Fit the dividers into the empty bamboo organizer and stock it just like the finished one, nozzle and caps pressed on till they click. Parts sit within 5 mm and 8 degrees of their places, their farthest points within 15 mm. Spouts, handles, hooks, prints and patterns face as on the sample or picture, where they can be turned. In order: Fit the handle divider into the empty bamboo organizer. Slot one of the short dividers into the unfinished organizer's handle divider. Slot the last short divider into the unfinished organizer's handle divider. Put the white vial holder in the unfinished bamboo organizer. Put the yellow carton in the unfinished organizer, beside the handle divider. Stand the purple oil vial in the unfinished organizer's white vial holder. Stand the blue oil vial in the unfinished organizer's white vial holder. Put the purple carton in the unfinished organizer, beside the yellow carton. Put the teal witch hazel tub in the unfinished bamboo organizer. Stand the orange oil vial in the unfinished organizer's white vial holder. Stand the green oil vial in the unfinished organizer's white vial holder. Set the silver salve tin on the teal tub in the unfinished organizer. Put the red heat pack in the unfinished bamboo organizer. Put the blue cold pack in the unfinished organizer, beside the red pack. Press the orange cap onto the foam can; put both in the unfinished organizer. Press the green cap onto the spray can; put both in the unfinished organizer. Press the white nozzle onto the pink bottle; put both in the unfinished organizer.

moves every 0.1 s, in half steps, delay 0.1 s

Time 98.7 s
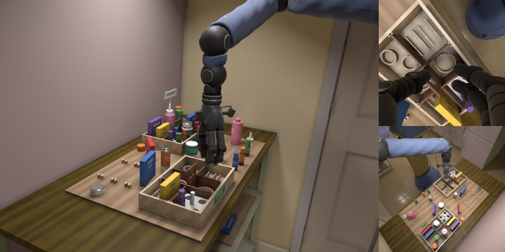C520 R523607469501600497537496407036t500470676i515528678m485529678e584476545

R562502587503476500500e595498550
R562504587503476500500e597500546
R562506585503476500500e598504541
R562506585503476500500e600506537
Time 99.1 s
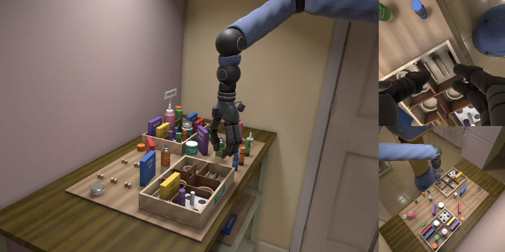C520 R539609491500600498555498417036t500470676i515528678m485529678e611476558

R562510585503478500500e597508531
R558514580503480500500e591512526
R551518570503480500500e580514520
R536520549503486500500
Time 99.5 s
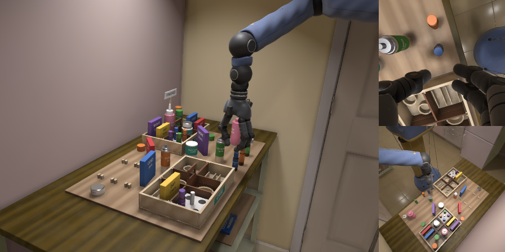C520 R550612507500600499567499426036t500470676i515528678m485529678e627477563

R521518527501492499500
R508510509
hold
hold
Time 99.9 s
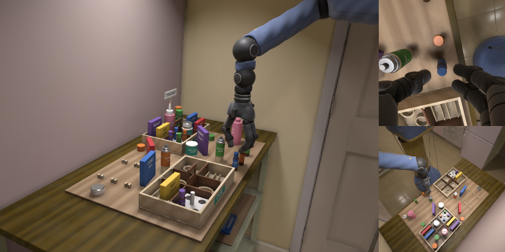C520 R554615513501600499571499430036t500470676i515528678m485529678e634480564

hold
hold
R501496499
hold
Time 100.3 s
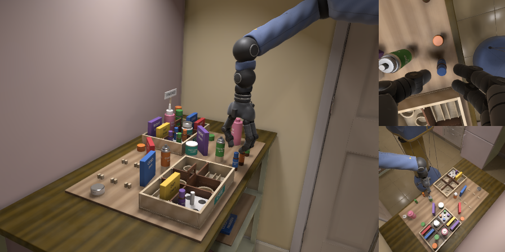C520 R554615513501600499571499430036t500470676i515528678m485529678e635480564

hold
hold
R501514499501500501500t500507501i500492501m500491500e510524504
R501530499t500511501i500489501m500488500e511546506
R501534499t500512500i500488500m500487500
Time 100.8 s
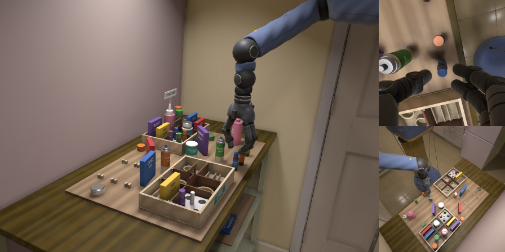C520 R554618513500600500571500430030t500473677i515525678m485525678e635481565

R499528499t500502499i500498499m500498499
R500516497t500505498i500495498m500496498
Rt500501500i500499500m500499500
Rt500506499i500495499m500495499
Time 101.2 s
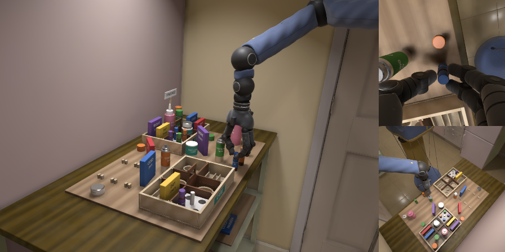C520 R554623513500600500571500430012t500482676i515517677m485517677e634487565

Rt500507498i500494499m500494499
Rt500506498i500496499
Rt500502499i500499500m500496499
Rt500503499m500496499
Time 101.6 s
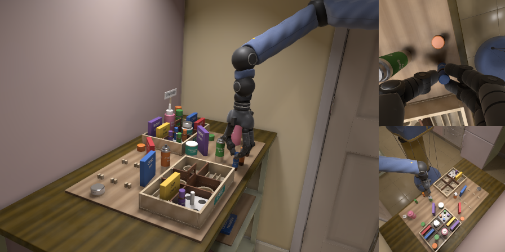C520 R554623513500600500571500430008t500484676i515513677m485516678e634487565

Rt500504499i500499500m500495499
R500494497i500498499m500495498
R500478497t500505498m500494498
R499460493500498500500i500497499
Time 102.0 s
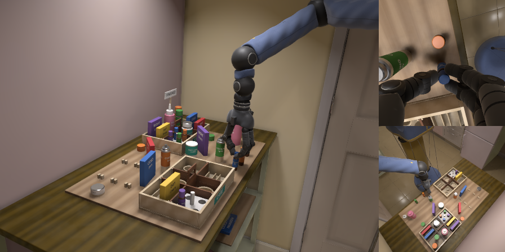C520 R554621513500600500571500430008t500484676i515513677m485515678e635486565

R490436481500490500500
R479422470500482500500
R471428456501474499500e462460489
R463444447501468499500t500506498i500497499m500493498e442464483
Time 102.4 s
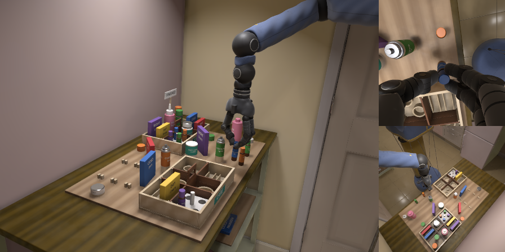C520 R550607508500600500579500439007t500484676i515513677m485515678e631479564

R460460444500464497500t500507497m500492497e439474483
R461470443500462497500t500508497i500496498e438482482
R463476444501464499500t500505498i500498499m500494498e435484479
R464480443500464500500e440486478
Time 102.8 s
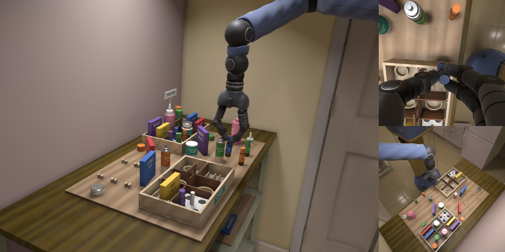C520 R542601497501600501592499460006t500485676i515513677m485515678e620475560

R464482443500464500500e441486476
R463482444499464499500e442488475
R461482443499464499500e440488472
R461482443500464500500
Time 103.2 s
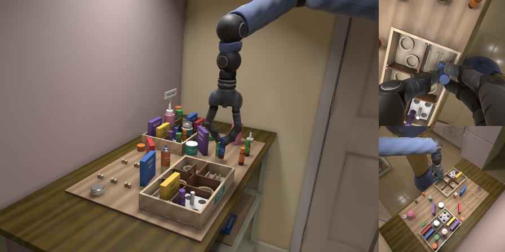C520 R533597484502600501600498491007t500485676i515513677m485515678e602470553

R461482443500466500500
R464484443500466500500
R464482443500464500500
R461482443499464499500e443484461
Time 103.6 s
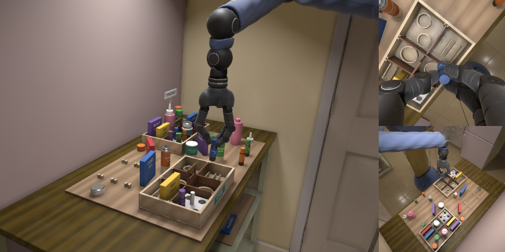C520 R525594473502600501599498514007t500485676i515513677m485515678e591467547

R461482443500464497500
R461484443500464500500
R464492443500464500500
R464504446500464500500
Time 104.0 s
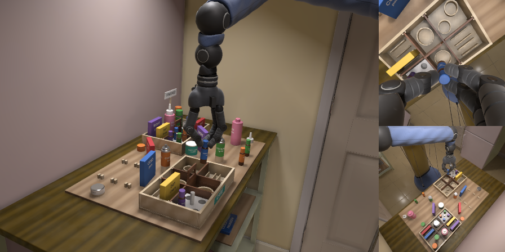C520 R516592460503600502590497544007t500485676i515513677m485515678e575463536

R461526446500466500500
R466550447499468499500e441530457
R475570460500476500500e450542462
R486576477500486500500t500506498i500497499m500492497e468552481
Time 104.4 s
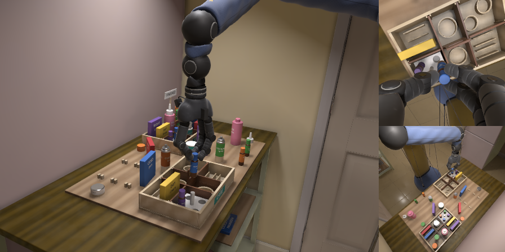C520 R509600450504600502578496563007t500485676i515513677m485515678e565466528

R497562489499494501500t500507498i500496499e482548490
R500540497m500491497
R503518497
Rt500504499i500498500m500494498
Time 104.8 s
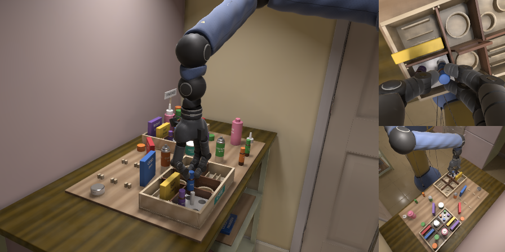C520 R507612448503600502575496566006t500485676i515513677m485514678e559475525

hold
R501498496t500505498
hold
hold
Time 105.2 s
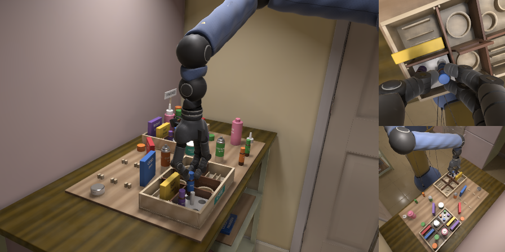C520 R507612448503600502575496566007t500484676i515513677m485515678e559476525

R500504497501498501500
R500514494
R500522494501500501500
R499528496
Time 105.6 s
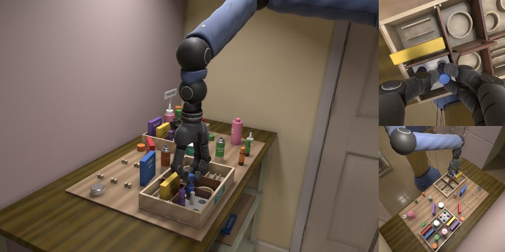C520 R507616448502600503575497567007t500484676i515513677m485515678e559478524

R500528497
R501522499
R503512497
hold
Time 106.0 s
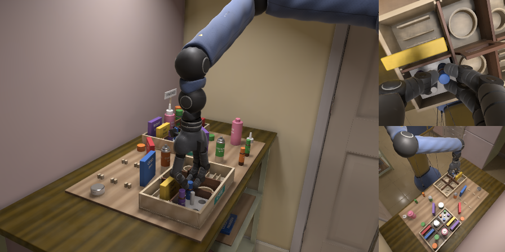C520 R507621448502600503575497566006t500485676i515513677m485515678e558481524

Ri500497498m500493497
Rt500506497i500496498m500492497
Rt500505498i500497499m500494498
Rt500502499i500499500m500498499
R501498499t500499500i500501500m500501500
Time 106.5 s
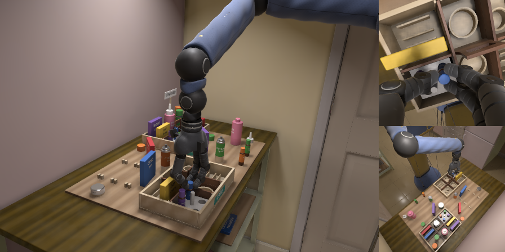C520 R507621448502600503575497567007t500484676i515512677m485514678e558482524

Rt500498500i500503500m500503500
Rt500497500i500504500m500504500
R501482496t500496500i500505500m500505500
R501462499t500488501i500514501m500513501
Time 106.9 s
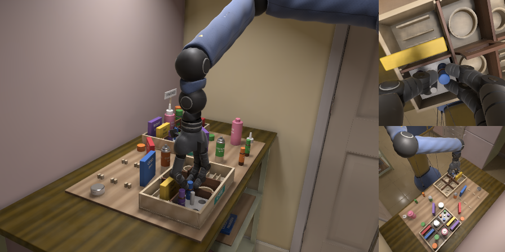C520 R507620448502600503575497566012t500482676i515515677m485517678e558482524

R503442511t500485501i500516501m500514501
R507432527500502500500m500511500
R510444557500506500500e549460539
R514468587500510500500
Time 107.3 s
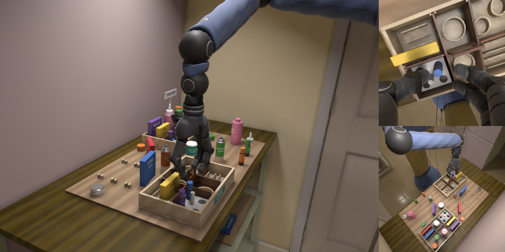C520 R508608452501600503575497566041t500467677i515531678m485531678e562474527

R515484599500512500500m500501500
R517490601499512501500
R517492601500512500500e573496552
R517492601500512500500e569496545
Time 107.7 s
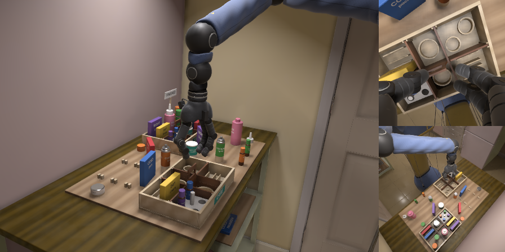C520 R511605475501600502581498559043t500466677i515532678m485532678e578471539

R515492596500510500500e570498544
R517494598500510500500
R517494601501512501500
R517494601501512501500
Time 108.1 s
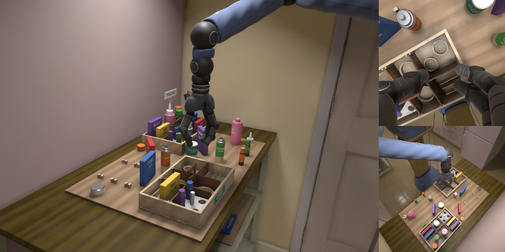C520 R515604497501600501586499552043t500466677i515532678m485532678e593470549

R518494599500512500500e556504526
R517494598500510500500e552500522
R515494599501510501500
R517494601501512501500
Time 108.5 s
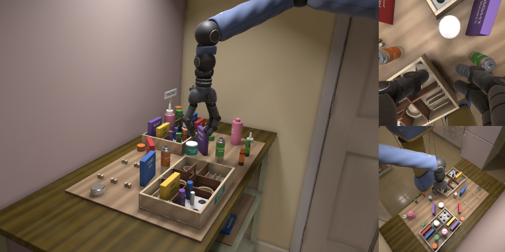C520 R519604523501600500590499543043t500466677i515532678m485532678e610471557

R518494599500512500500
R517498598500510500500e534506512
R515504591501510501500
R514508581501510501500
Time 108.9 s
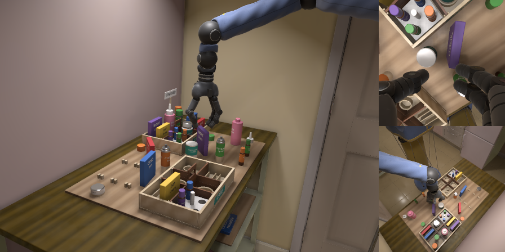C520 R522604545500600499593500535043t500466677i515532678m485532678e620472560

R512514555
R507514530503504500500
R503508511
hold
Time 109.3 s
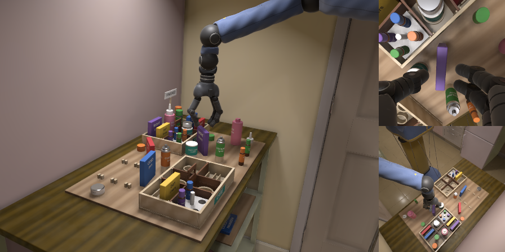C520 R523607554500600500595500532043t500466677i515532678m485532678e622474561

R501498496500500500500
hold
hold
R497512494t500505500i500496500m500496500
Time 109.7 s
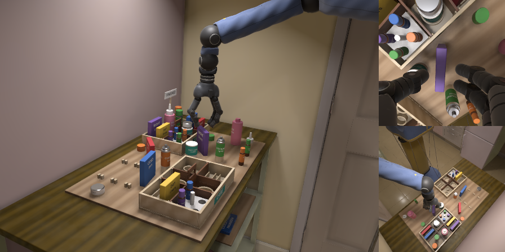C520 R523608554500600499595500532043t500466677i515532678m485532678e622474561

R496528493t500506500i500495500m500495500
R497532494i500495500
R497524497t500506500i500495500m500495500
R500512497t500506500i500495500m500495500
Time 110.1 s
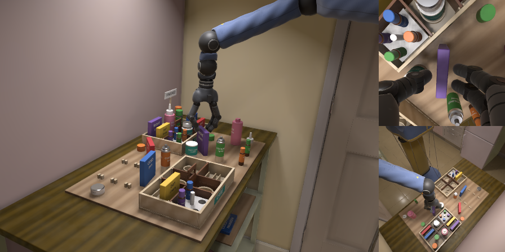C520 R523614554500600499595500532033t500472677i515527678m485527678e620477561

Rt500506500i500495500m500495500
Rt500506500i500495500m500495500
Rt500506500i500495500m500495500
Rt500506500i500495500m500495500
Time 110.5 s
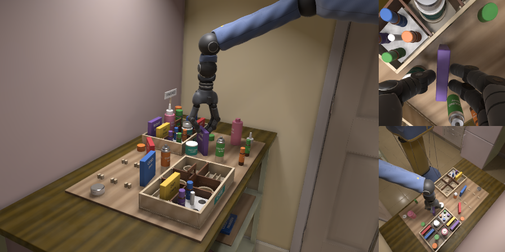C520 R523615554500600499595500532019t500480677i515521678m485521678e620478561

Rt500501500i500495500m500495500
Rt500503498i500498499m500498499
Rt500505498i500497499m500498499
R500496497i500498499
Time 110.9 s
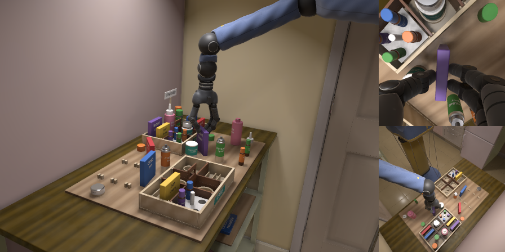C520 R522615554500600499595500532017t500481677i515520678m485520678e619478561

R501480496t500506498i500497499m500497499
R501458496i500496499m500496499e504480499
R499430490500502500500e506468497
R495412480500504500500e504464496
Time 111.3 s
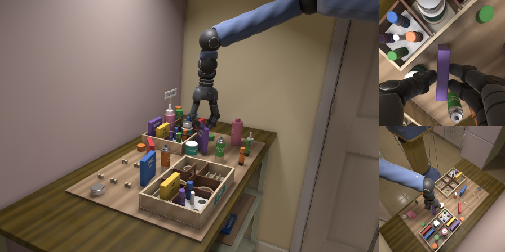C520 R522609554500600500595500532016t500481677i515520678m485520678e621476561

R485416456500508500500e493466493
R474430433500514500500
R466456413501518499500
R464478402499522499500
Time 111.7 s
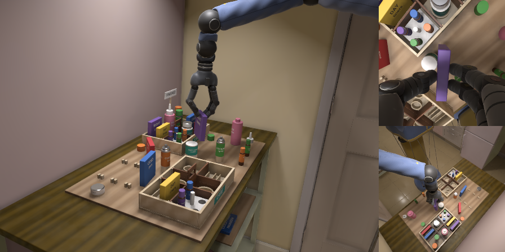C520 R518593543499600500597501524016t500482677i515520678m485520678e620468559

R464488399499522499500e441500479
R462488398500522500500e438498476
R462486398500522500500e441498476
R462486398499522501500e440504475
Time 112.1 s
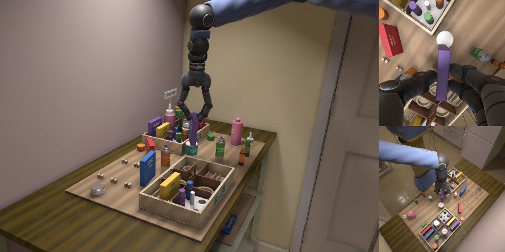C520 R510591521500600500600500507016t500482677i515520679m485520678e608466555

R462486398499522501500e435504471
R462486398499522501500e437504469
R464488399499522501500e436502465
R464486399500522500500
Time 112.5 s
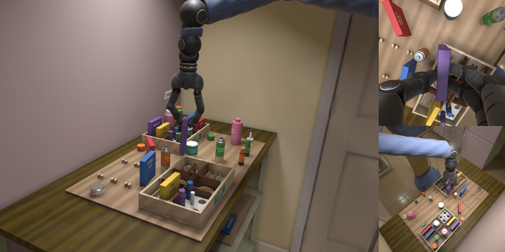C520 R501588499499600500599501490016t500482677i515520679m485520678e594466548

R462486398500522500500e431500458
R461486396497522500500e429480446
R462486398497522500500e432476444
R464488399499522501500e436490445
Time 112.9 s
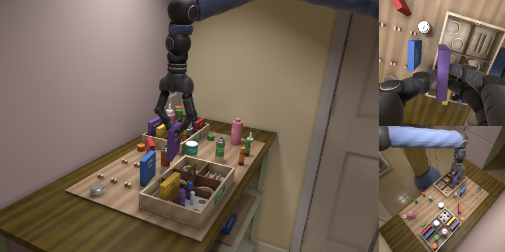C520 R492586477500600500596500473016t500482677i515520679m485520678e578463538

R465498400499520501500
R466512407499518501500
R474542433500514500500
R485566459500510500500
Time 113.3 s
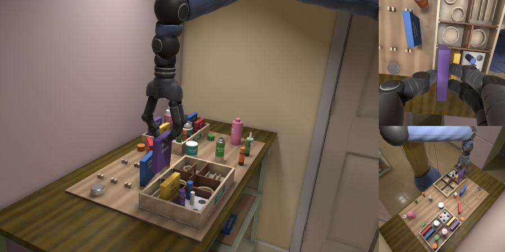C520 R484590455500600500591500458016t500482677i515520679m485520678e560465523

R495560480
R502540493
R503516497
hold
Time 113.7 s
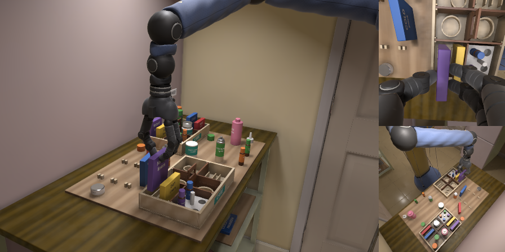C520 R483600453500600499590500456016t500482677i515520679m485520678e557472522

hold
hold
R497510500499502496500e493508496
R496524501499502493500e486516488
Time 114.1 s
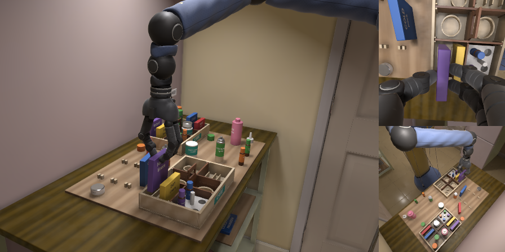C520 R483601453501600499590499456016t500482677i515520679m485520678e557473521

R496532499499502496500e486522488
R499534496e490528493
R501528496500500500500
R506526497
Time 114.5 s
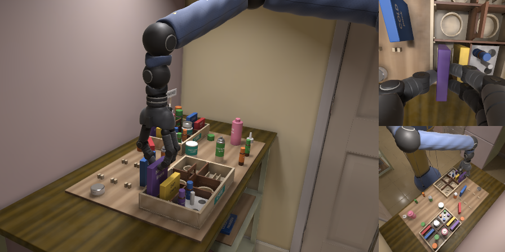C520 R482607453503600498589496455016t500482677i515520679m485520678e555476520

R503522497
R501522499
R500514497
hold
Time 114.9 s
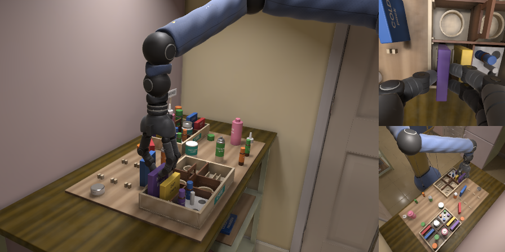C520 R483613453503600498589496455016t500482677i515520678m485520678e554480520

hold
Rt500503500
R500496497t500501500i500499500m500499500
Rt500499500i500501500m500501500
R501494499t500498499i500502500m500502500
R503480497t500497500i500504500m500504500
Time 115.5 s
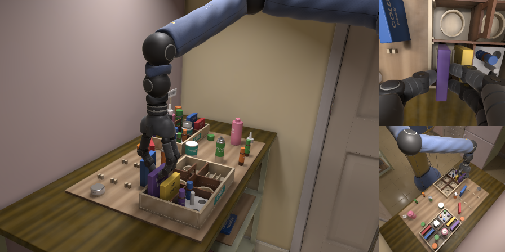C520 R483613453503600498589496455018t500480677i515521679m485521679e554480520

R503464503500498500500t500496500i500505500m500505500
R512458530500490500500t500488500i500511500m500511500
R522460560500482500500t500480500i500518500m500518500
R531472584500476500500t500476499i500521499m500521499e552472548
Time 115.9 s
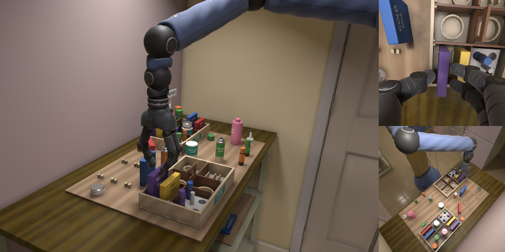C520 R484606458503600498591497460034t500472677i515528679m485529679e560475525

R534488598500472500500e557476550
R534496601500470500500
R534500598501468501500t500497500m500503500
R534498598501468501500i500501500
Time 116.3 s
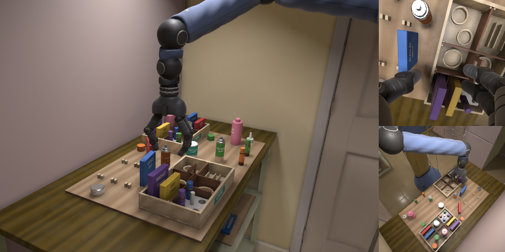C520 R491604477503600498597497477071t500452676i515546678m485546678e570471533

R535500600501470501500e560492542
R535500600501472501500e559490538
R534500601501470501500e555494533
R534504601500470500500e553498532
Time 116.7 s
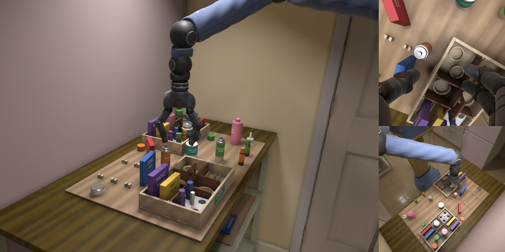C520 R499604503501600499600499504073t500451676i515547678m485547678e587467545

R535508600500470500500e552506531
R534512598501470501500e557532536
R534520595501472501500e556538535
R531536584501474501500e542538526
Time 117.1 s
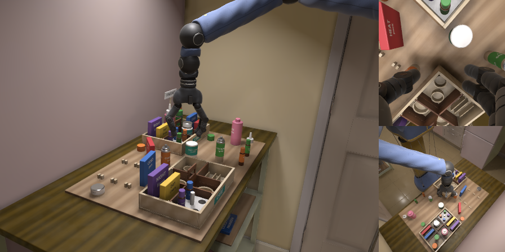C520 R506607525501600499596499527073t500451676i515547678m485547678e600471553

R523544567501478501500e532550522
R515542541503488500500e515548513
R508534514503496500500e501532504
R503516500e499518501
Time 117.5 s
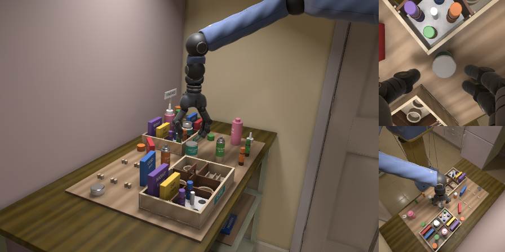C520 R510616538501600499592500539073t500451676i515547678m485547678e605478556

R501502496501500501500
hold
hold
R500512497t500504500i500496500m500496500
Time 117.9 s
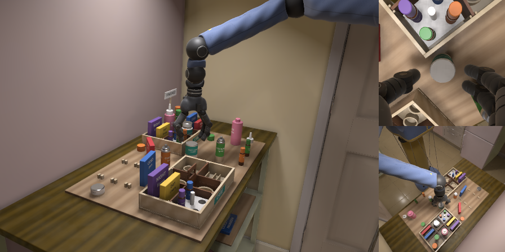C520 R510618538500600500592500539073t500451676i515547678m485547678e605480556

R500526497t500505500i500495500m500495500
R500530497t500505500i500495500m500495500
R501524496t500505500i500495500m500495500
R501512496t500505500i500495500m500495500
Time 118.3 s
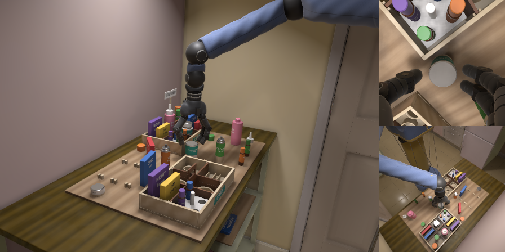C520 R510623539500600500592500539065t500456676i515543678m485543678e604483556

Rt500505500i500495500m500495500
Rt500505500i500495500m500495500
Rt500505500i500495500m500495500
Rt500505500i500495500m500495500
